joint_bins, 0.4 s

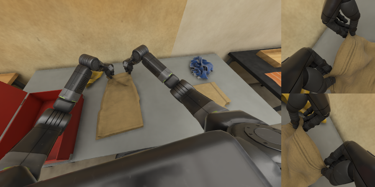R joints 54 14 -41 73 42 -71 0, 612 -66 97, 0 0 -100, 83 56 0, 0, tips 18 39 123, 22 55 127, 3 48 126, -13 47 121, -28 49 109. L joints 53 15 -42 77 39 -72 6, 600 63 98, 0 0 -100, -86 52 0, 2, tips 16 -34 124, 22 -52 126, 4 -49 126, -13 -48 122, -27 -49 109. Torso joints 316. Base. Head -14 54. Camera 76 -18 595, 54 -14 -83, -25 -97 1

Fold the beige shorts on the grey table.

116 141 130 174 121 114 147 0 128 128 128 128 128 128 128 128 128 128 128 128 128 128 128 119 139 129 170 120 113 146 0 128 128 128 128 128 128 128 128 128 128 128 128 128 128 128 128 128 128 128 128 128
